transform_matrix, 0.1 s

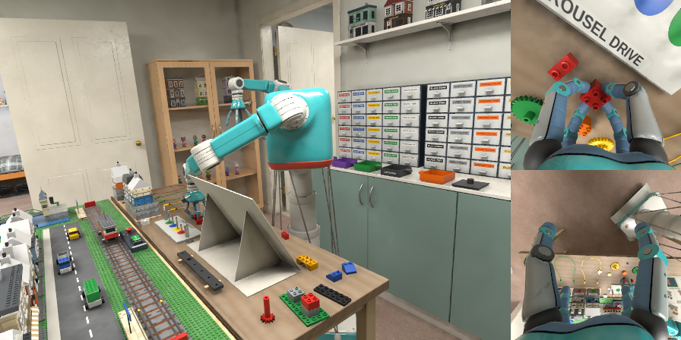R 333 -398 1153, 0 1 -100, 0 100 1, 126, tips 0 -73 123, 72 0 123, 0 72 123, -72 0 123. L 474 62 778, 0 0 -100, 86 50 0, 26, tips 0 19 122, 20 0 122, 0 -20 122, -19 0 122. Base. Camera -11 1353 1269, 15 -96 -22, -99 -14 -8
right matrix: -1.000 -0.003 0.000 0.333 -0.003 1.000 0.009 -0.398 0.000 0.009 -1.000 1.153; gripper: 0.126; thumb: 0.000 -0.073 0.123; index: 0.072 0.000 0.123; middle: 0.000 0.072 0.123; ring: -0.072 0.000 0.123
left matrix: -0.503 0.864 0.004 0.474 0.864 0.503 -0.002 0.062 -0.003 0.003 -1.000 0.778; gripper: 0.026; thumb: 0.000 0.019 0.122; index: 0.020 0.000 0.122; middle: 0.000 -0.020 0.122; ring: -0.019 0.000 0.122
base: 0.000 0.000 0.000

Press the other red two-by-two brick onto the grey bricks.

left matrix: -0.503 0.864 0.004 0.475 0.864 0.503 -0.002 0.062 -0.003 0.003 -1.000 0.785; gripper: 0.011; thumb: 0.000 0.005 0.115; index: -0.001 0.000 0.111; middle: 0.000 0.001 0.111; ring: 0.002 0.000 0.111
